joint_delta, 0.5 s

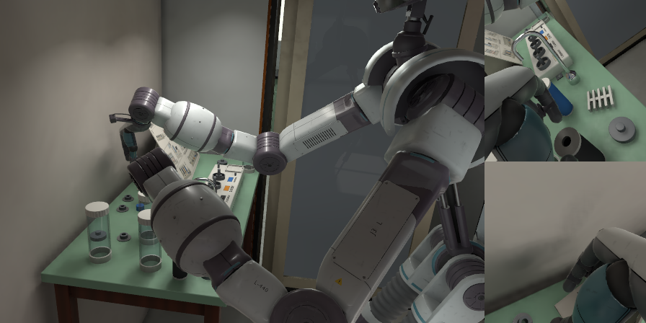R joints 69 11 -24 74 -10 -100 61, 909 -229 157, 1 -2 -100, 63 -78 2, 23, tips 21 28 153, 22 88 155, 9 54 93. L joints 52 41 -32 108 81 -86 -48, 601 158 114, 0 0 -100, 1 100 0, 30, tips 24 -23 135, 24 -93 137, 9 -54 93. Torso joints 497. Base. Camera 315 1028 663, 15 -93 -34, -98 -18 6

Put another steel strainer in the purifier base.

R483463495373444569626499t500500500i500500500m500500500 L500500501501501500501501t499501500i500500500m500500499 B500500500
